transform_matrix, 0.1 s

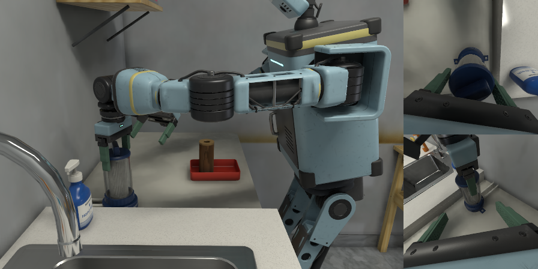R 529 80 1038, 42 68 -60, 85 -53 -1, 110. L 602 190 1005, 1 0 -100, 35 94 0, 88. Base. Camera 365 1025 1369, -1 -95 -32, -100 1 1
right matrix: 0.325 0.849 0.418 0.529 0.505 -0.529 0.682 0.080 0.800 -0.010 -0.600 1.038; gripper: 0.110
left matrix: -0.937 0.349 0.006 0.602 0.349 0.937 0.001 0.190 -0.005 0.003 -1.000 1.005; gripper: 0.088
base: 0.000 0.000 0.000

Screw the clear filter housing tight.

right matrix: 0.325 0.849 0.418 0.529 0.505 -0.529 0.682 0.080 0.800 -0.011 -0.600 1.037
left matrix: -0.981 0.195 0.004 0.602 0.195 0.981 -0.011 0.188 -0.006 -0.010 -1.000 1.004; gripper: 0.100
